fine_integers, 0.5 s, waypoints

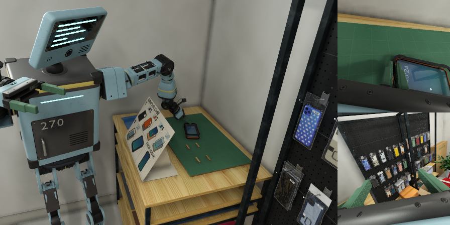R 451 -103 567, 74 67 -7, 67 -74 -3, 110. L 3 809 42, 42 65 -64, 86 -50 6, 6. Base. Camera 1180 -206 884, -73 52 -45, 55 83 6
45088,-10321,56715,-18626,-6836,-17176,11000,275,80948,4202,-21879,-12988,-10763,634,0,0,0

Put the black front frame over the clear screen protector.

45090,-10317,56736,-18626,-6833,-17176,11000,863,80632,3791,-21737,-12902,-10611,27,-1,4,0
